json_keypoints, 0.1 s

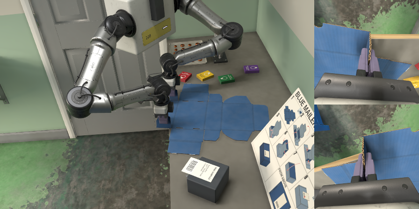R 332 -274 867, 0 0 -100, -50 87 0, 2. L 228 -92 867, 0 0 -100, -50 87 0, 2. Base. Camera 1118 -1065 1776, -58 56 -59, 75 66 -11
{"right": {"points": [332.0, -273.3, 986.5, 337.7, -283.2, 866.5, 326.7, -264.1, 866.5]}, "left": {"points": [228.0, -92.3, 986.9, 222.4, -82.6, 866.9, 233.4, -101.7, 866.8]}, "base": [0.0, 0.0, 0.000]}

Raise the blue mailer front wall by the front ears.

{"right": {"points": [328.0, -273.1, 986.5, 337.5, -291.2, 866.4, 317.0, -254.5, 866.6]}, "left": {"points": [225.9, -91.5, 986.9, 215.5, -73.0, 867.0, 236.1, -109.6, 866.9]}, "base": [-0.1, -0.2, 0.000]}
